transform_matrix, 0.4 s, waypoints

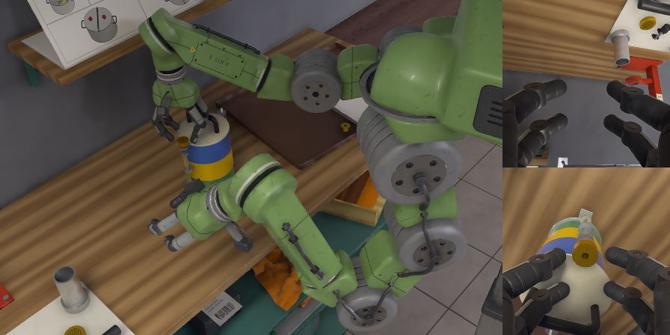R 628 53 201, 3 -7 -100, 92 38 0, 35, tips 18 -26 147, 18 25 147, -18 24 146, -18 -25 146. L 421 322 276, 75 1 -67, -2 100 0, 35, tips 18 26 147, 18 -26 146, -18 -26 146, -18 26 146. Base. Camera -103 784 997, 45 -59 -67, -83 -56 -6
right matrix: -0.383 0.923 0.028 0.628 0.921 0.384 -0.066 0.053 -0.072 0.001 -0.997 0.201; gripper: 0.035; thumb: 0.018 -0.026 0.147; index: 0.018 0.025 0.147; middle: -0.018 0.024 0.146; ring: -0.018 -0.025 0.146
left matrix: -0.665 -0.017 0.747 0.421 -0.013 1.000 0.012 0.322 -0.747 -0.002 -0.665 0.276; gripper: 0.035; thumb: 0.018 0.026 0.147; index: 0.018 -0.026 0.146; middle: -0.018 -0.026 0.146; ring: -0.018 0.026 0.146
base: 0.000 0.000 0.000

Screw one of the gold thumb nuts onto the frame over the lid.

right matrix: -0.968 0.241 0.074 0.637 0.240 0.971 -0.014 0.065 -0.075 0.004 -0.997 0.201; index: 0.018 0.026 0.147; middle: -0.018 0.025 0.146; ring: -0.018 -0.025 0.147
left matrix: -0.665 -0.018 0.747 0.421 -0.012 1.000 0.013 0.322 -0.747 -0.001 -0.665 0.276; gripper: 0.036; index: 0.018 -0.026 0.147; middle: -0.018 -0.026 0.147; ring: -0.018 0.026 0.147
